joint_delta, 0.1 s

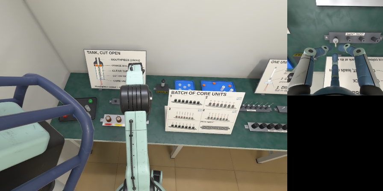R joints -6 32 85 -1 53 -54, 537 58 108, 0 0 -100, 49 87 0, 20, tips 0 -18 146, 16 9 146, -16 9 146. Torso joints 218. Base. Camera -38 -29 996, 54 4 -84, 6 -100 -2

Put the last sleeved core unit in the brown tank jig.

R499501508500492501501t500500500i500500500m500500500 B500500500
